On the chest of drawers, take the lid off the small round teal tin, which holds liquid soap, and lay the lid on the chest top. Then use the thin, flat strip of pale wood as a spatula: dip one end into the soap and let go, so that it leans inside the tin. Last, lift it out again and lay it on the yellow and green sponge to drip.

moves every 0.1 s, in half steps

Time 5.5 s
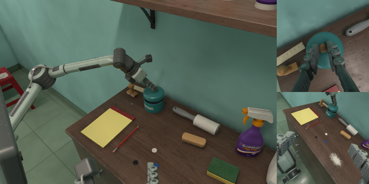C539 R481605309501553585600493503116e503645219 L501655443548582531555500416019e388624429

hold
hold
L497502477500504500500
L494502451500508500500
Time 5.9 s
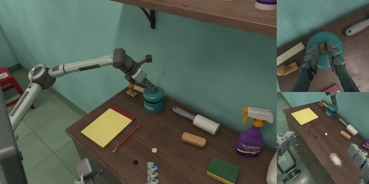C539 R481605309501553585600493503116e503645219 L500655441549582531554500416019e388624429

L494500425500510500500
L495504410499512501500
L493516411499514501500e501490496
L495528421500512500500
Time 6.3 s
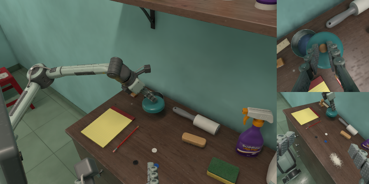C539 R481605309501553585600493503116e503645219 L499656424551582527546500411019e387622429

L494546439500510500500
L496564458499508501500
L498566473
L500556483500504500500
